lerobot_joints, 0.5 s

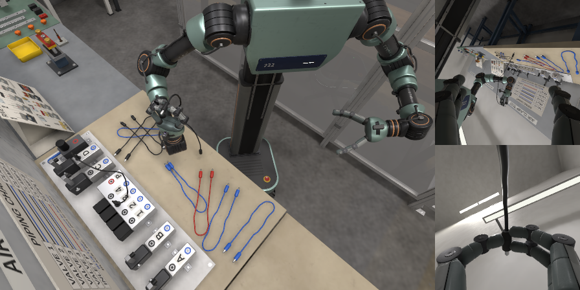R joints -30 48 110 42 101 47, 298 -411 1279, 7 2 100, -46 -88 5, 7, tips 0 -13 129, 12 11 131, -12 11 130. L joints -14 51 116 -62 86 27, 302 187 1064, -23 -91 -35, 93 -10 -36, 126, tips 0 75 145, 12 -74 147, -12 -74 147. Torso joints 803. Base. Camera 732 -329 1780, -50 8 -86, 11 99 2
{"right_j1.pos": -30.0, "right_j2.pos": 47.9, "right_j3.pos": 110.4, "right_j4.pos": 41.9, "right_j5.pos": 101.4, "right_j6.pos": 46.7, "right_grip.pos": 5, "right_thumb_x.pos": 0.0, "right_thumb_y.pos": -13.3, "right_thumb_z.pos": 129.4, "right_index_x.pos": 11.5, "right_index_y.pos": 10.5, "right_index_z.pos": 130.8, "right_middle_x.pos": -11.5, "right_middle_y.pos": 10.5, "right_middle_z.pos": 130.5, "left_j1.pos": -14.0, "left_j2.pos": 50.9, "left_j3.pos": 116.0, "left_j4.pos": -61.7, "left_j5.pos": 85.8, "left_j6.pos": 27.5, "left_grip.pos": 100, "left_thumb_x.pos": 0.0, "left_thumb_y.pos": 75.1, "left_thumb_z.pos": 145.5, "left_index_x.pos": 11.5, "left_index_y.pos": -74.1, "left_index_z.pos": 146.5, "left_middle_x.pos": -11.5, "left_middle_y.pos": -74.1, "left_middle_z.pos": 146.5, "t1.pos": 803.1, "forward.pos": 0.0, "left.pos": 0.0, "turn_left.pos": 0.0}

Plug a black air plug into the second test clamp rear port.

{"right_j1.pos": -18.6, "right_j2.pos": 28.1, "right_j3.pos": 96.4, "right_j4.pos": 37.3, "right_j5.pos": 100.1, "right_j6.pos": 52.9, "right_grip.pos": 0, "right_thumb_x.pos": 0.0, "right_thumb_y.pos": 4.4, "right_thumb_z.pos": 116.8, "right_index_x.pos": 11.5, "right_index_y.pos": -4.4, "right_index_z.pos": 120.8, "right_middle_x.pos": -11.5, "right_middle_y.pos": -5.3, "right_middle_z.pos": 120.7, "left_j1.pos": -13.9, "left_j2.pos": 50.8, "left_j3.pos": 116.0, "left_j4.pos": -61.7, "left_j5.pos": 85.8, "left_j6.pos": 27.4, "left_grip.pos": 100, "left_thumb_x.pos": 0.0, "left_thumb_y.pos": 75.2, "left_thumb_z.pos": 145.4, "left_index_x.pos": 11.5, "left_index_y.pos": -74.1, "left_index_z.pos": 146.5, "left_middle_x.pos": -11.5, "left_middle_y.pos": -74.1, "left_middle_z.pos": 146.5, "t1.pos": 803.2, "forward.pos": 0.1, "left.pos": 0.1, "turn_left.pos": 0.0}
